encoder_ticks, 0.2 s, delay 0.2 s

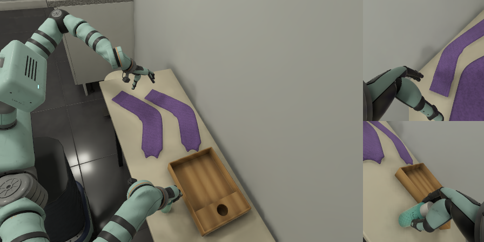R joints 121 109 -97 123 -113 62 -160, 530 -344 891, 0 0 -100, 99 14 0, 31, tips 13 15 104, 17 59 105, 4 58 105. L joints 123 74 -92 112 91 -82 103, 620 192 908, 7 1 -100, -99 -13 -7, 81, tips 13 10 103, 18 -89 104, 3 -90 105. Torso joints 95. Base. Camera 352 -586 1690, 35 52 -78, 91 -40 14
3429,3288,941,3448,760,2755,231,31,13,15,104,17,59,105,4,58,105,3453,2892,997,3320,3085,1114,3215,81,13,10,103,18,-89,104,3,-90,105,95,0,0,2048

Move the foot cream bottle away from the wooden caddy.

3428,3288,941,3448,759,2754,232,38,13,11,104,17,62,105,3,61,105,3454,2891,997,3319,3087,1113,3215,81,13,10,103,18,-89,104,3,-90,105,95,0,0,2048
